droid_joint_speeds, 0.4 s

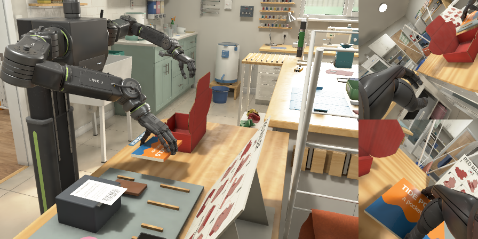R joints 88 66 -108 112 45 -51 67, 529 -286 92, 1 0 -100, 100 -3 1, 81, tips 13 -19 99, 18 95 101, 4 94 103, -10 95 99, -24 87 86. L joints 72 104 -87 124 97 -22 -13, 427 366 178, 26 -15 -95, -86 41 -30, 28, tips 12 -19 104, 20 -60 105, 5 -60 105, -8 -33 56, -18 -32 50. Torso joints 759. Base. Camera 879 -1169 535, -29 89 -34, 95 31 2

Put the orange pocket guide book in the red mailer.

[-0.06, -0.44, 0.08, 0.43, -0.23, -0.64, 0.67, 0.00, 0.000, 0.000, 0.000, 0.000, 0.000, 0.000, 0.000, 0.000, 0.000, 0.000, 0.000, 0.000, 0.000, 0.000, 0.000, 0.00, 0.00, 0.00, 0.00, 0.00, 0.00, 0.00, 0.66, 0.000, 0.000, 0.000, 0.000, 0.000, 0.000, 0.000, 0.000, 0.000, 0.000, 0.000, 0.000, 0.000, 0.000, 0.000, 0.000, 0.000, 0.000, 0.000]
